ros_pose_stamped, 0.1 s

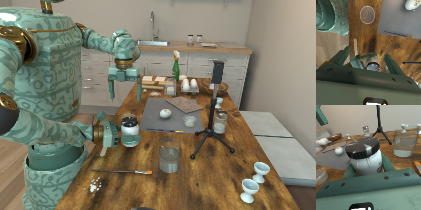R 483 -192 69, 90 41 -17, 42 -91 1, 61. L 429 -100 179, 0 0 -100, 100 -8 0, 100. Camera 625 -832 482, -8 91 -41, 100 10 2
right_pose: {position: {x: 0.4833, y: -0.1923, z: 0.0689}, orientation: {x: -0.745, y: -0.166, z: -0.631, w: 0.135}}
right_gripper: {position: 0.0611}
left_pose: {position: {x: 0.4293, y: -0.0999, z: 0.1785}, orientation: {x: -0.736, y: -0.677, z: 0.001, w: 0.001}}
left_gripper: {position: 0.1000}

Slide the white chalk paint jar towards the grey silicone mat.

right_pose: {position: {x: 0.4631, y: -0.1366, z: 0.0675}, orientation: {x: -0.732, y: -0.219, z: -0.620, w: 0.180}}
right_gripper: {position: 0.0511}
left_pose: {position: {x: 0.4293, y: -0.0998, z: 0.1784}, orientation: {x: -0.736, y: -0.677, z: 0.001, w: 0.001}}
